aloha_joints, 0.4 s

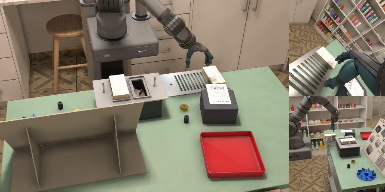R joints 15 34 50 107 13 33 -74, 404 283 893, 1 0 -100, 1 100 0, 64, tips 13 1 105, 20 78 105, 5 78 105. Torso joints 511. Base. Camera 1562 -183 1748, -75 16 -64, 22 98 0
[0.263, 0.590, 0.875, 1.860, 0.234, 0.569, -1.291, 0.79, 0.013, 0.001, 0.105, 0.020, 0.078, 0.105, 0.005, 0.078, 0.105, 0.511, 0.000, 0.000, 0.000]

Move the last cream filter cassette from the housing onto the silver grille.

[0.645, 0.504, 0.966, 1.887, 0.297, 0.809, -1.528, 0.80, 0.013, 0.001, 0.105, 0.020, 0.078, 0.105, 0.005, 0.078, 0.105, 0.511, 0.000, 0.000, 0.000]
